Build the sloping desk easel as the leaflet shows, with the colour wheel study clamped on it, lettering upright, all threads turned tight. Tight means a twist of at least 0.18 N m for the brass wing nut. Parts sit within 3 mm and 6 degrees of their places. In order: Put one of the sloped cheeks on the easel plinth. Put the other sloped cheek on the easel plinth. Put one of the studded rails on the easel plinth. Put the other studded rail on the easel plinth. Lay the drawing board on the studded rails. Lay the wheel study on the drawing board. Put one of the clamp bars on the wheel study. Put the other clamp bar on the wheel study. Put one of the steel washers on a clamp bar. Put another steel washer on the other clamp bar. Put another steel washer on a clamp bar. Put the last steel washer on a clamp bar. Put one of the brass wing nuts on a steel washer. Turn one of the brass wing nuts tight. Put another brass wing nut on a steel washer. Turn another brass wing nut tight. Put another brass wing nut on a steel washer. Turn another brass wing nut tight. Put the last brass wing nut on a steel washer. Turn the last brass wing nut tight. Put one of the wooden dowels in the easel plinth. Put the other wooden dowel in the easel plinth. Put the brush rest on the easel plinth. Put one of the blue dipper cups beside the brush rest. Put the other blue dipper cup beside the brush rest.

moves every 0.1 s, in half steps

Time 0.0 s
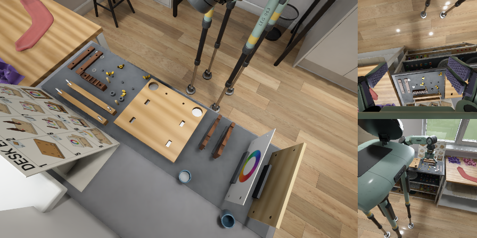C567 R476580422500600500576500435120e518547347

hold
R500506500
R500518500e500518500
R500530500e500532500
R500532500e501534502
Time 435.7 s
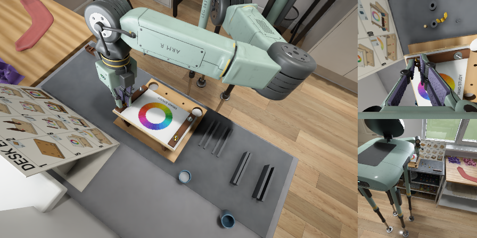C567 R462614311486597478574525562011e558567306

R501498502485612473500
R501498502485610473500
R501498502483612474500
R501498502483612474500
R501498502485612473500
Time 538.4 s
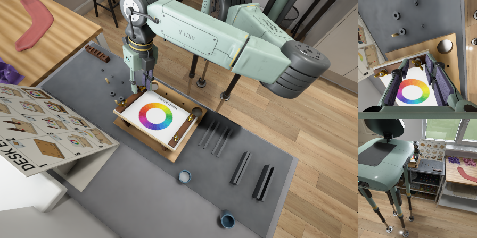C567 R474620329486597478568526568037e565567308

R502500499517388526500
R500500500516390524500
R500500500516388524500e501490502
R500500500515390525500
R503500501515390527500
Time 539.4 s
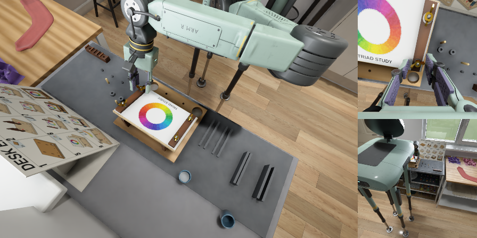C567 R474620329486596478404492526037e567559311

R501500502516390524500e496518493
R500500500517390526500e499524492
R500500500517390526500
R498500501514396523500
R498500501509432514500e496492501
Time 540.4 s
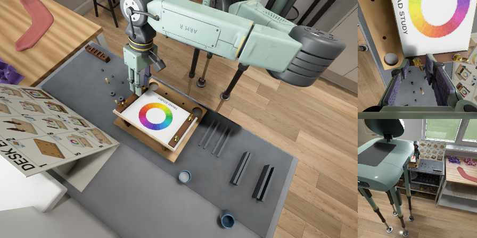C567 R474620330486597478438474426037e567560310

hold
hold
hold
hold
hold
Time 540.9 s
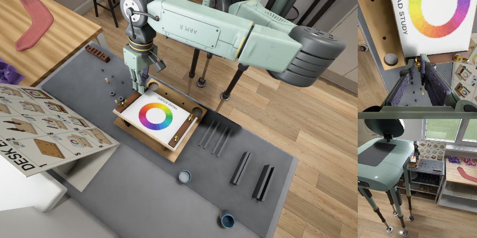C567 R474620329486597478438474426012e567560310

hold
hold
hold
hold
R500498500499508498500
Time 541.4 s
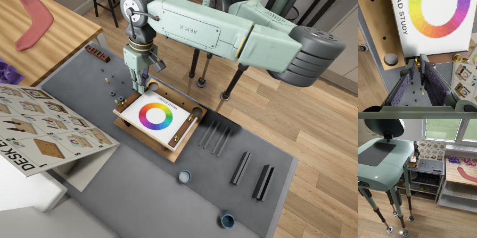C567 R474620329486597478438474426011e567560310

R500498500494544489500
R500498500487584481500
R500498500484606476500
R500498500484612476500
R500498500484610476500
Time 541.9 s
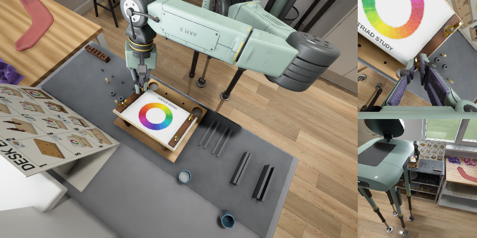C567 R474620329486597478401485497011e566563309

R502498499484610476500e498520494
R500498500483612474500
R500500500484610476500
R500500500483612474500
R500498500485610473500
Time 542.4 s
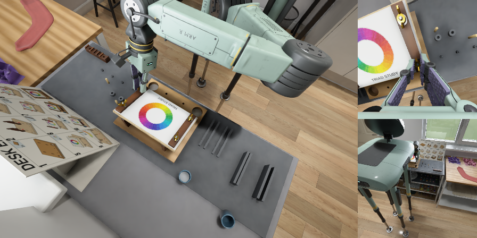C567 R474620329486596478444511582011e566566308

R500498500485610475500
R500498500485612475500e496520495
R500498500483612474500
R498500501483610474500
R499500503483610474500
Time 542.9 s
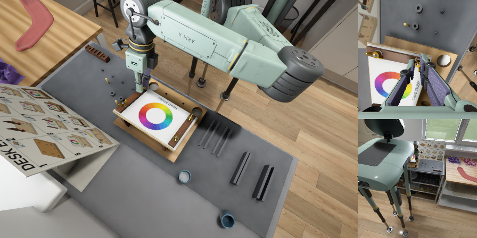C567 R474620329486596478542526587011e565570307

R501498502485612473500
R501498502485612473500
R501498502483610474500
R501498502483610474500e494514496
R501498502483610474500
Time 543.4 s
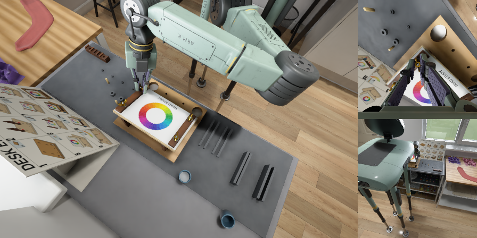C567 R474620329485596478599516506011e564573306

R501498502483610474500
R501498502483610474500
R501498502483608474500
R501498502483608474500
R501498502483610474500
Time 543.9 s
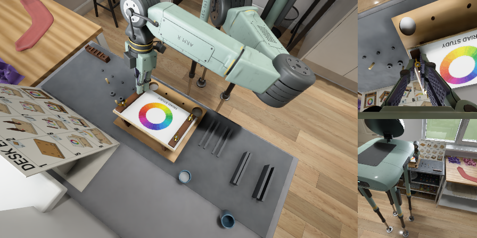C567 R474620329486597478559491420011e564575306

R501498502483610474500e495508497
R501498502483612474500
R501498502484604476500
R501498502489564485500
R500498500496524495500
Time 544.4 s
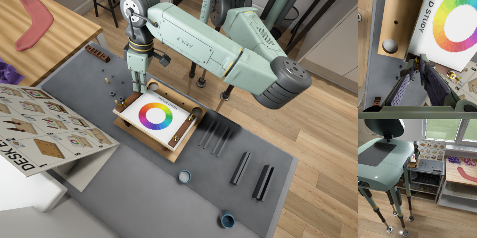C567 R474620330486597478481476405011e563576305

hold
R500498500498500501500
hold
R500498500500500500526
hold
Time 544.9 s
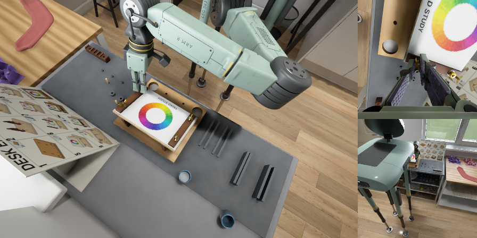C567 R474620329486597479480476405013e563576305

hold
hold
hold
hold
R500500500501492502500
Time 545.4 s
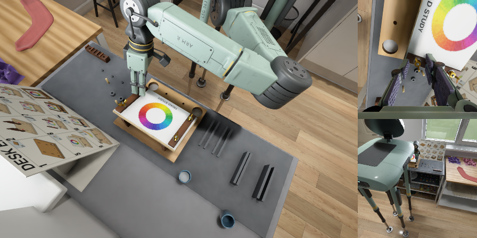C567 R474620330486597478481476405037e563576305

R500500500505454509500
R500500500511414520500
R500500500515394525500e502500499
R500500500517390526500
R500500500517388526500
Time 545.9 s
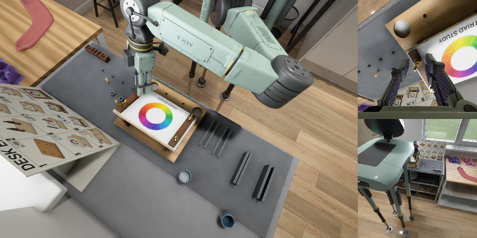C567 R474620330486597478559490420037e563575305

R500500500516390524500
R500500500516388524500
R499500498517388526500
R499500498515390527500
R500500500515388527500
